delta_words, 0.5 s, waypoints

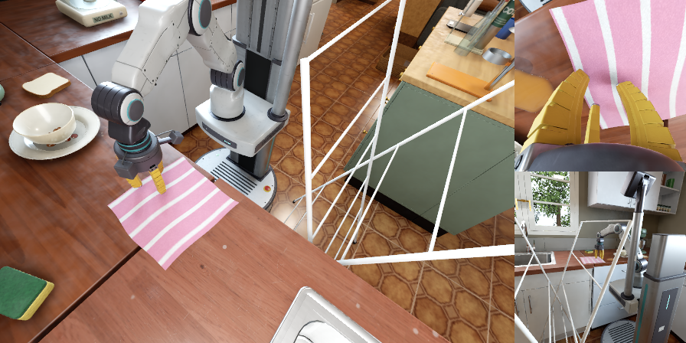R -216 531 344, 0 100 0, 75 0 -67, 51. Camera 1458, 9 80 60, 99 -11 0

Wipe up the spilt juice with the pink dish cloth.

R right 2 down 9 away 1 cw 1 close 1
